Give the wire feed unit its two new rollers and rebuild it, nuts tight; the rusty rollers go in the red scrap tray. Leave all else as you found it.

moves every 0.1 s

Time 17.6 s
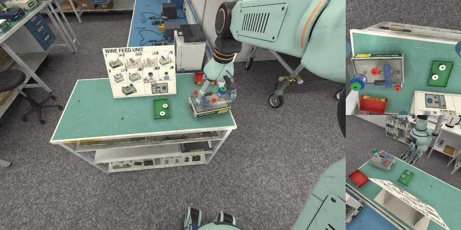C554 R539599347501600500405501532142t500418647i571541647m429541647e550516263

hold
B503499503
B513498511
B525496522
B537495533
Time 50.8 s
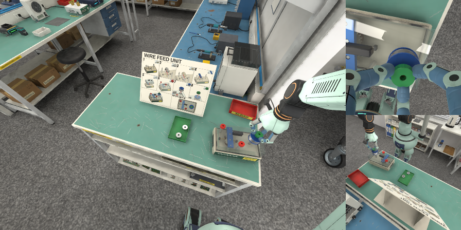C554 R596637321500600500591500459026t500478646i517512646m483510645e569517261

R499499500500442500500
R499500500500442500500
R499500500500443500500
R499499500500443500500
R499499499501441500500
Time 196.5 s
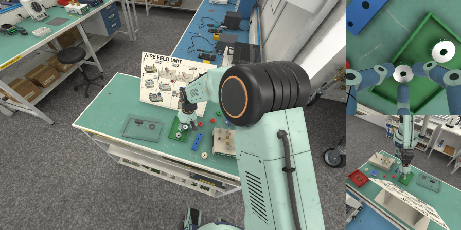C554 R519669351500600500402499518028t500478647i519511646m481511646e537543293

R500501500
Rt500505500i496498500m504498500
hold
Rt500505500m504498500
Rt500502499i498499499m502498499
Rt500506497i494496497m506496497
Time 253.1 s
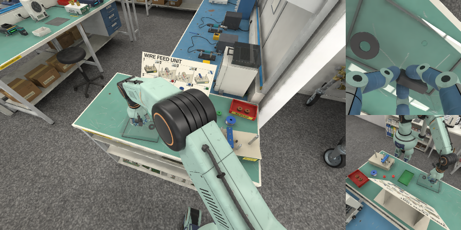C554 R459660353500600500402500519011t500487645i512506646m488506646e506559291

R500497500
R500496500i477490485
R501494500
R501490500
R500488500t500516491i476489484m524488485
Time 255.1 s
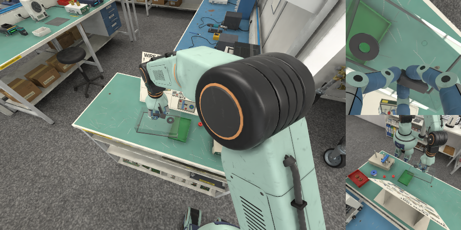C554 R487636347498600501402498519010t500488645i512506646m488506646e526532280

R551483490
R551485490
R551486489499500500500
R551486489
R551487490
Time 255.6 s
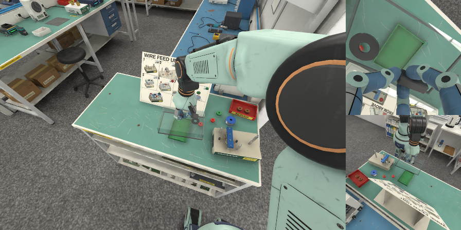C554 R515628341497600500402497519010t500488645i512506646m488506646e541521270

R551489490500500500500
R551490490
R552490490
R553490490
R553491489
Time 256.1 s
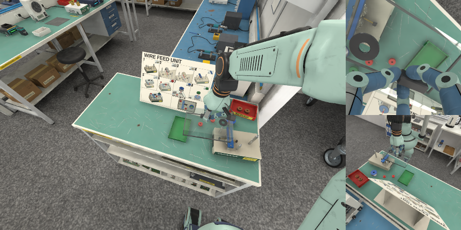C554 R543623335496600500402496519010t500488645i512506646m488506646e552515261

R553492489t500519489i467487475m532486477
R553493489499500500500
R552495490
R552498490
R549503491
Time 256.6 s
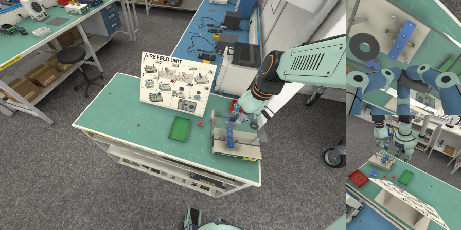C554 R572620328495600499402496519010t500488645i511507646m488507646e560513256

R533516494
R516528497
R505526499
R501516500
R500508500
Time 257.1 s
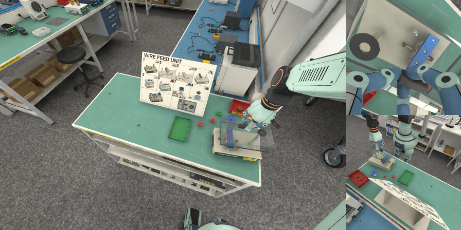C554 R582631326496600499402496519010t500488645i511507646m488507646e564516260

R500504500i467487474m532485476
hold
hold
hold
R499499500501499501500
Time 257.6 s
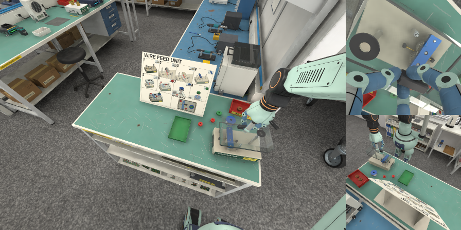C554 R582632327496600499402496519010t500488645i511507646m488507646e564516261

hold
R500500500501499501500
R500502500
R500504500
R500505500t500518490i466487473m533486476
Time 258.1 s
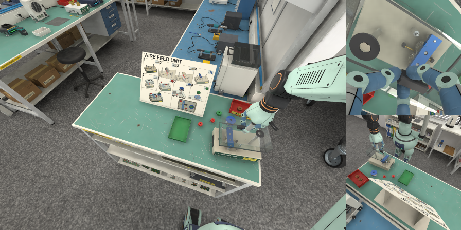C554 R582633327495600501402495518010t500488645i511507646m488507646e564516261

R500504500
R500504500
R500504500
R500504500
R500504499
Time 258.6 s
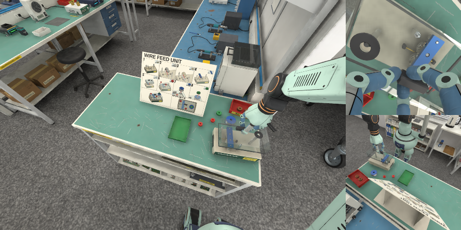C554 R582636327495600501402495518010t500488645i511507646m488507646e565517263

R500505499
R500505500
R500504500
R500504500
R500504500
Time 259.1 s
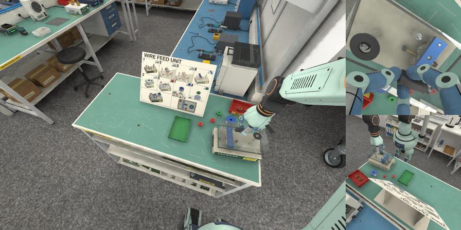C554 R582639327495600501402495518010t500488645i511507646m488507646e565518264

R500504500
R500504500
R500504500
R500505500
R500505500
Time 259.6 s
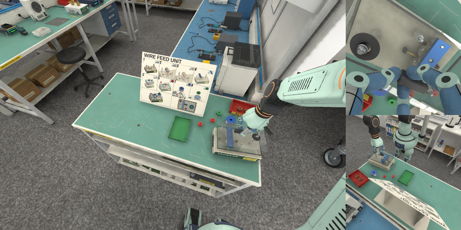C554 R582642327495600501402495518010t500488645i511507646m488507646e566519266

R500504500t500517490i466487472m533487476
R500504500
R500504500
R500504500
R500504500
